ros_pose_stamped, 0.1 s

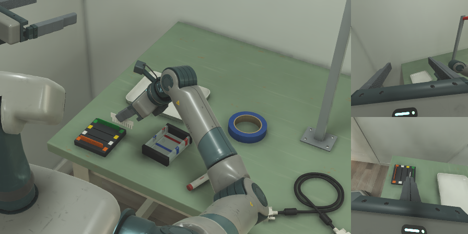R 694 110 99, 14 66 -74, 98 -21 0, 0. L 632 248 441, 91 -36 -19, -37 -93 0, 128. Camera -416 -389 1148, 72 23 -66, 31 -95 2
right_pose: {position: {x: 0.6939, y: 0.1104, z: 0.0991}, orientation: {x: -0.726, y: -0.585, z: -0.281, w: 0.228}}
right_gripper: {position: 0.0004}
left_pose: {position: {x: 0.6319, y: 0.2484, z: 0.4412}, orientation: {x: 0.757, y: -0.145, z: 0.626, w: 0.118}}
left_gripper: {position: 0.1280}

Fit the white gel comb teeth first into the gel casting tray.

right_pose: {position: {x: 0.7150, y: 0.0511, z: 0.1028}, orientation: {x: -0.737, y: -0.570, z: -0.290, w: 0.221}}
right_gripper: {position: 0.0000}
left_pose: {position: {x: 0.6319, y: 0.2486, z: 0.4412}, orientation: {x: 0.757, y: -0.145, z: 0.626, w: 0.117}}
